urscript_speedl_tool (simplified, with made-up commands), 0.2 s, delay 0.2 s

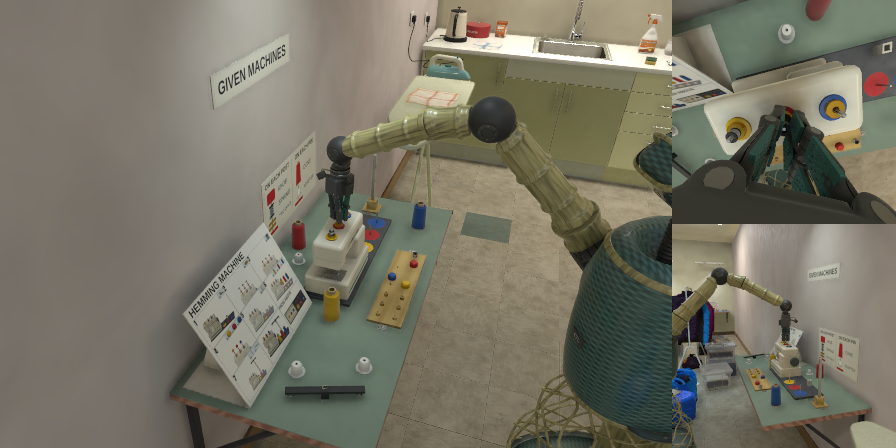R 25 925 1518, 0 100 0, 76 0 65, 11. Base. Camera 1933, 1 54 84, 100 -2 0

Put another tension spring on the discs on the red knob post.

speedl(in_tool([0.004, -0.003, 0.003, 0.00, 0.00, 0.00]), a=5)
rq_move(255)
set_base([0.000, 0.000, 0.00])
